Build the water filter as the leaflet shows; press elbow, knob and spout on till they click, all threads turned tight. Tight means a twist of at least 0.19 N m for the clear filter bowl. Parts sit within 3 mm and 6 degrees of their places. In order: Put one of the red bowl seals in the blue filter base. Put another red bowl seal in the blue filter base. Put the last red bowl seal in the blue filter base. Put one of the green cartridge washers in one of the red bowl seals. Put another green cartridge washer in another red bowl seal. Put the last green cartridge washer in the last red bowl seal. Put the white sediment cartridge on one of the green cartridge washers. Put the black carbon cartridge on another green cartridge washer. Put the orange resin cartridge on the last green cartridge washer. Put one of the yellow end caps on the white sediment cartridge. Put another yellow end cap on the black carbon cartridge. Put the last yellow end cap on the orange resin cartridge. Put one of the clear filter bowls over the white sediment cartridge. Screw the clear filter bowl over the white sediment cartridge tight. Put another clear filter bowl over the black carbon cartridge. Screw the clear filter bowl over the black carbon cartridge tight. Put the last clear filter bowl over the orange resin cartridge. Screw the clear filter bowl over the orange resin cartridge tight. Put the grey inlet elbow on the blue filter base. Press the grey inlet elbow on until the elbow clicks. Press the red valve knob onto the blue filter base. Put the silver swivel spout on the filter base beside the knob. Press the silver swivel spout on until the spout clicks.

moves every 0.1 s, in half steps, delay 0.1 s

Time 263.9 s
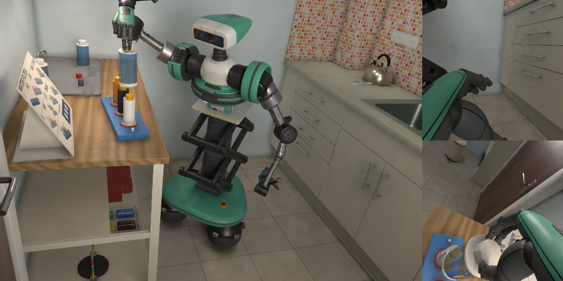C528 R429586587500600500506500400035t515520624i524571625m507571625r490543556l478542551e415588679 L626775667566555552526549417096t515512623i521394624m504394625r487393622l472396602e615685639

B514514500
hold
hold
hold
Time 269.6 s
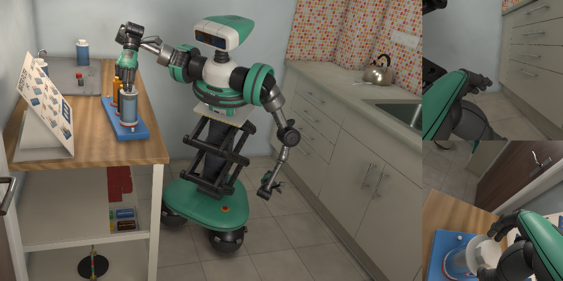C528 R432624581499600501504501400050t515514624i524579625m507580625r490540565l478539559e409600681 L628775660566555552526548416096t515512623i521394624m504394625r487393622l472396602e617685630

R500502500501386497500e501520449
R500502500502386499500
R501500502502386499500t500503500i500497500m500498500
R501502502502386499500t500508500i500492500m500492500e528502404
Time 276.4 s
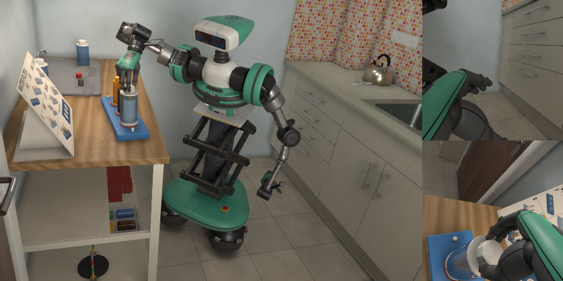C528 R433625580500600500459500409035t515522624i524570625m506573625r490542556l478541551e411596680 L628775660566555552526548416096t515512623i521394624m504394625r487393622l472396602e617685630

R498494497498614501500
R499494498500616500500t503518496e556446420
R497496499500616500500
R500496500500608500500t502514497i499495499m500492497e559468418
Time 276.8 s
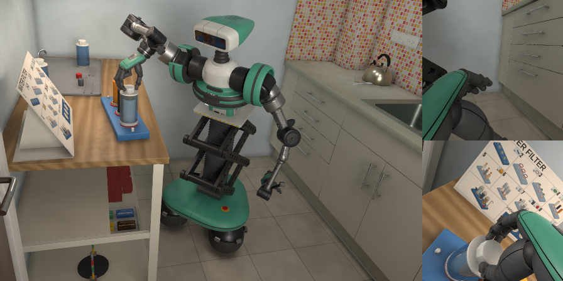C528 R432625580500600500406500465035t516522624i524570625m506574625r490542556l478541551e420585668 L628775660566555552526549416096t515512623i521394624m504394625r487393622l472396602e617685630

R500496500500570500500t500505499i500498499m500497499
R501498502t499499500i500501500m500501500
R501498502t500498500i500501500m500501500
R501498502502492499500t500498500i500502500m500501500
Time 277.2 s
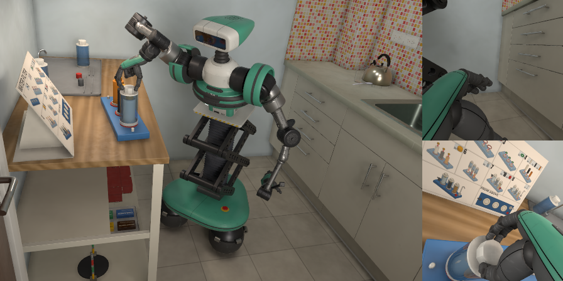C528 R432625579500600499400500504037t515521624i524571625m507575625r490542556l478541551e427581658 L628775660566555552526549417096t515512623i521394624m504394625r487393622l472396602e617685630

R503498501503456501500t500498500i500502500m500502500
R504500503503416501500t500494500i500506500m500505500r500499501l500499501e456518561
R503500505500392500500r500497503l500499504
R503498505500388500500m500502500r500498506l500499503e445542582
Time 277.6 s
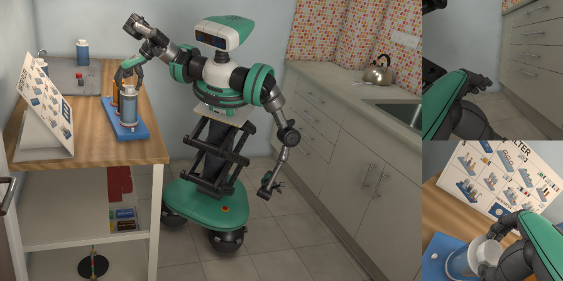C528 R432625579500600501405500467046t515517624i524576625m507579626r490542556l478541552e423583663 L628775660566555552526549417096t515512623i521394624m504394625r487393622l472396602e617685630

R502500503503386501500l501499506
R501500502503386501500i500501500r500500503
R499500503502386499500r500500502l501499504e466554554
R497500504500388500500r500500502
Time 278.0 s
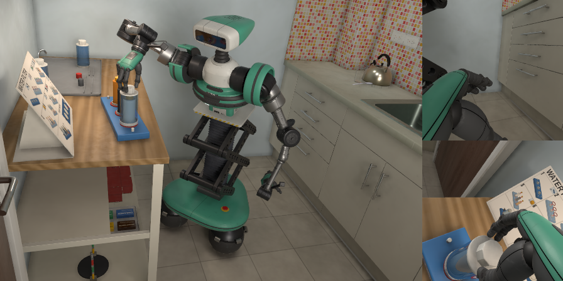C528 R433625580499600501456500410050t515514624i524579625m507580626r490540562l479539558e413593677 L628775660566555552526549416096t515512623i521394624m504394625r487393622l472396602e617685630

R500500504500388500500r500500502
R499502503502388499500r500500502
R498502501503386496500r500500502e493530467
R498502501503386498500
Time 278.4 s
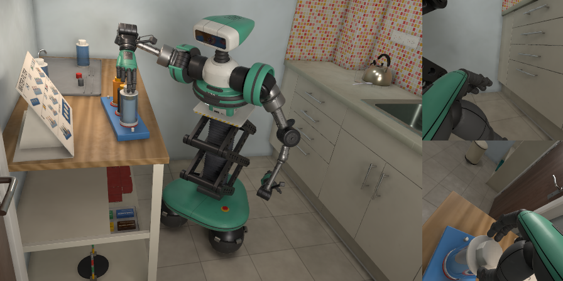C528 R433625581498600500531501405050t515514624i524579625m507580626r490540565l479539559e409602681 L628775660566555552526548416096t515512623i521394624m504394625r487393622l472396602e617685630

R499502503502386499500
R499500503502386499500t500503500i500497500m500497499e517508417
R498502501502388499500t500509500i500492500m500491499
R500500500502394499500t500512500i500488500m500488500
